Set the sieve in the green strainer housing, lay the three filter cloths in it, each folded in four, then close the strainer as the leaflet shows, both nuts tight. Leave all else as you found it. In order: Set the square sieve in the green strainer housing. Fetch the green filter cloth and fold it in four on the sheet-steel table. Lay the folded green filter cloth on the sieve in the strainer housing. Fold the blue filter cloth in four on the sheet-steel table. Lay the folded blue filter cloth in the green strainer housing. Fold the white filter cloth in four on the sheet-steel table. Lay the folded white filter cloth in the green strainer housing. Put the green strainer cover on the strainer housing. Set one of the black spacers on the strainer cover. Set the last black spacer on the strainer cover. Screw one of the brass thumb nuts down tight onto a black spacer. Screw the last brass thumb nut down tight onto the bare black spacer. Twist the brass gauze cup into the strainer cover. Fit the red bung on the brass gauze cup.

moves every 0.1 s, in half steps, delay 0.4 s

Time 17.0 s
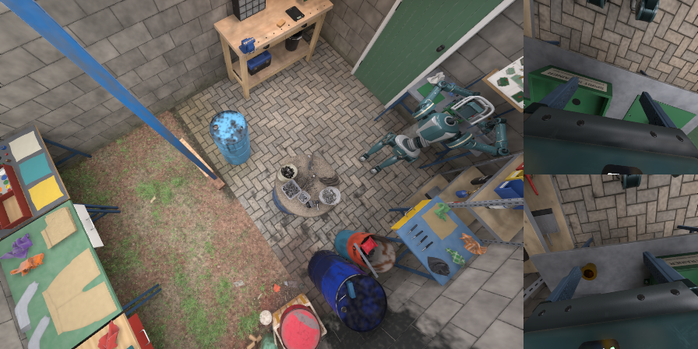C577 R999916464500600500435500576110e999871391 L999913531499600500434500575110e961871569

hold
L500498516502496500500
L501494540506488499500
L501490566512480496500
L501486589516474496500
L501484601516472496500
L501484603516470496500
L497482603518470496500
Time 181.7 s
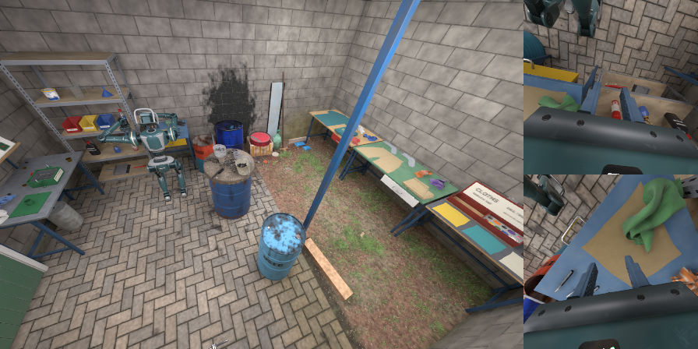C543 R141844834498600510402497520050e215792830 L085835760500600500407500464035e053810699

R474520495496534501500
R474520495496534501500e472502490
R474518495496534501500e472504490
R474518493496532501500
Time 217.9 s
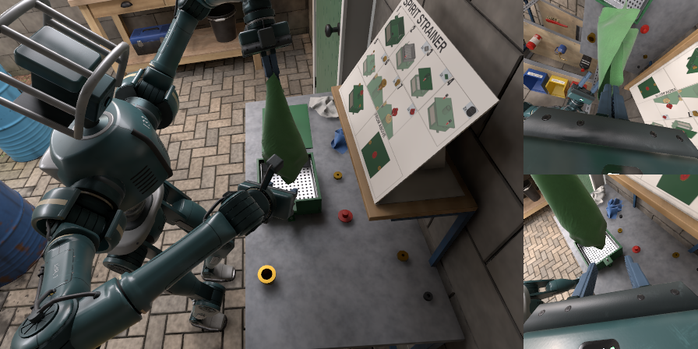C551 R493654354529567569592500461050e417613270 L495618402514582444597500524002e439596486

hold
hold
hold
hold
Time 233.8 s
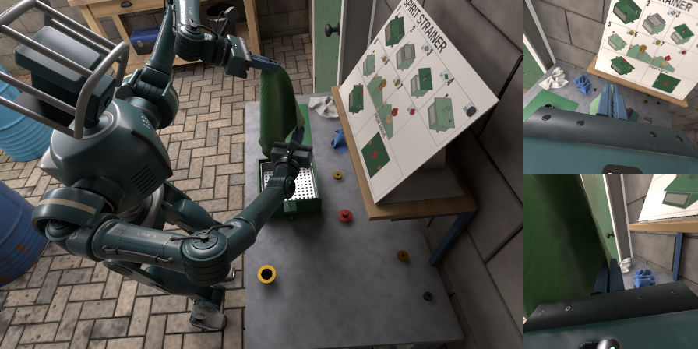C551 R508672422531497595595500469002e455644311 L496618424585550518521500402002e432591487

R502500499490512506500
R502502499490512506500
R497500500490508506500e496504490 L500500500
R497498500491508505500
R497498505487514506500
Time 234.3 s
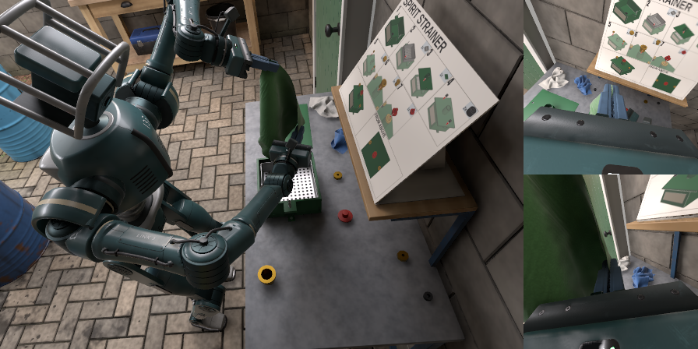C551 R508672422534500594594501466002e454645309 L496618424585550518521500402002e432591487

R500502503481520511500e501362550
R505502496476524513500
R503502495476524515500 L499498498
R504496489478524514500 L500494494501502502500
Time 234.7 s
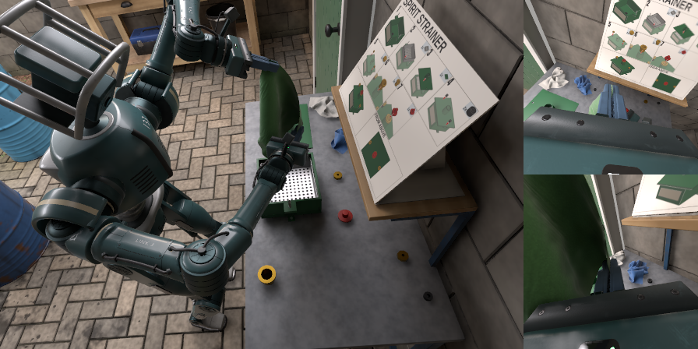C551 R507671422541509591591502458002e454645307 L496618424585550518521500402002e432591487

R503490482478524514500 L502488493
R505478464481520511500 L504482486500504503500
R507466444485512507500 L506474476500506506500
R509460428488504505500 L509474468501508510500
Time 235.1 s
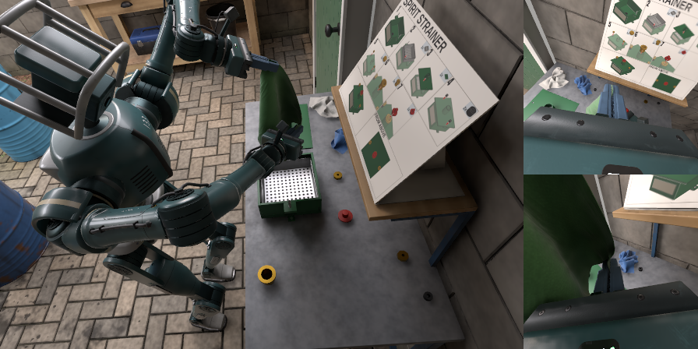C551 R507671422553527580583502444002e452616320 L496618424585550518521500402002e432591487

R508460418487496503500 L511476467501508510500
R507462414484492503500 L511482470501508510500
R506466410481490503500 L511490470499508511500
R506470407479488503500 L511500470499508511500
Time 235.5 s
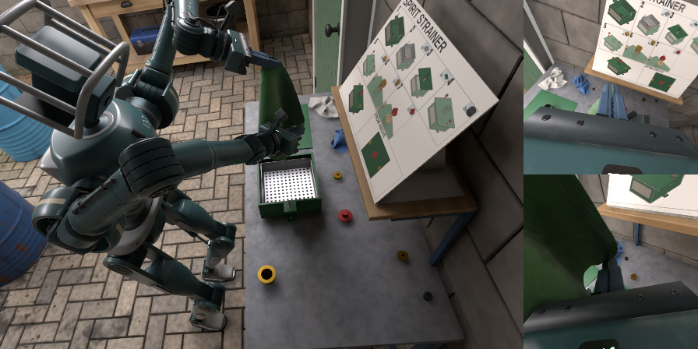C551 R508666414561542567574499433002e442597328 L496614421584552515518500402002e433589485

R508474406479488503500 L512510471499508508500
R508476406479488503500 L513518470499508508500e513498481
R505476405477488504500 L513522470499508511500
R502474405477488504500 L512526465499510511500
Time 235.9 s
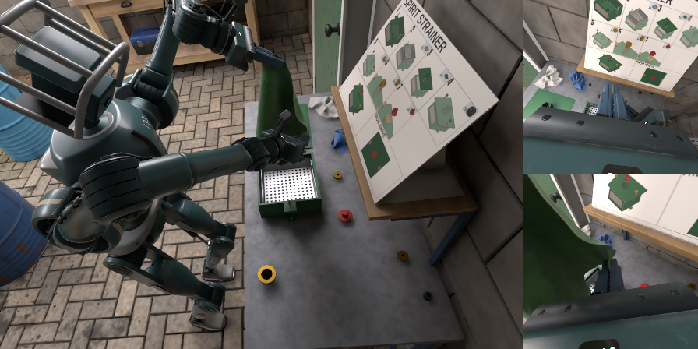C551 R510658395557551565578493437002e434592313 L499610414580560510512501401002e435588480

R502472408477488504500e478514453 L514530464501510510500
R502468408474486504500e486524454 L514530461501508510500
R501468406473486505500e491526460 L514532456499508511500
R501468406471484504500e495520473 L512534450499510511500
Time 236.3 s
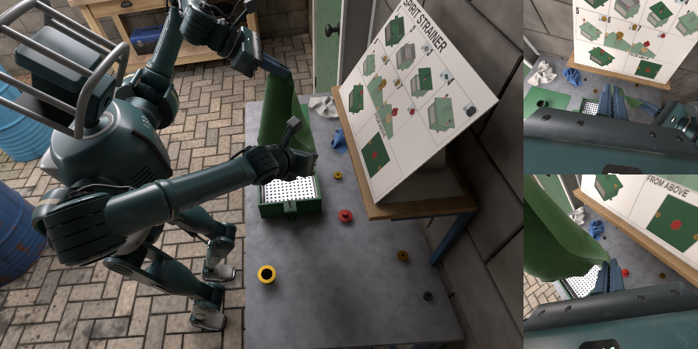C551 R511653377550561561583486446002e428593298 L501613408576565506507502400002e439588475

R501468409470484505500e498516483 L514534446499510511500
R499470413470484505500e502506496 L512530444499508511500
R499472416470484505500 L511530440501508510500
R498474419470484505500 L510528435499508508500
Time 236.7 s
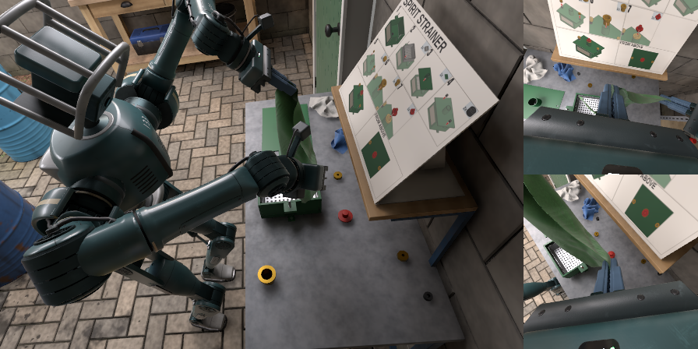C551 R512646356543573553588479458002e424597288 L505619399571571501500502400002e444589469

R500478421470484505500 L509526434499508508500
R502498424470484505500 L510538435499508508500e520514443
R508520427471484504500e517514501 L514554434498506507500e521520442
R514544434474486504500 L520566440498504504500e525528446
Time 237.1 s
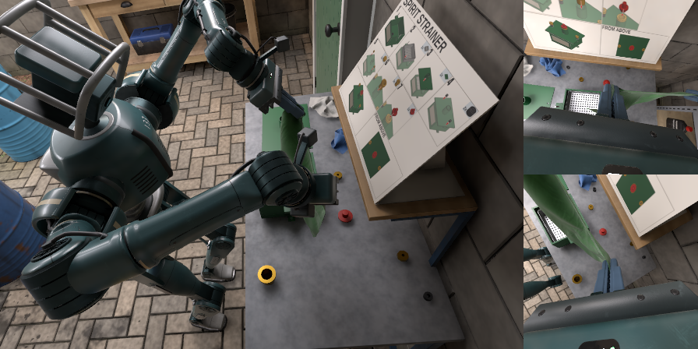C551 R512639333533586538594474476002e424599286 L508627385563577496492501400002e450591459

R520566443480490504500 L523576448e525534452
R524580461486494502500 L522584462e524538461
R526586475492496499500e524548485 L523590475500502500500e523540472
R524586485 L524586487e521538482
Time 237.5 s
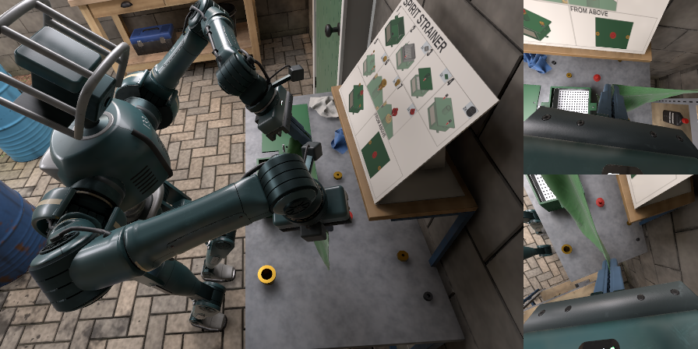C551 R513638316526594521596474494002e426600288 L511636371558581493487500401002e455595446

R523580493 L523580496e521536490
R518564500 L517564501e516530494
R513546502 L511546501e510522496
R506526500 L506526500e506512498
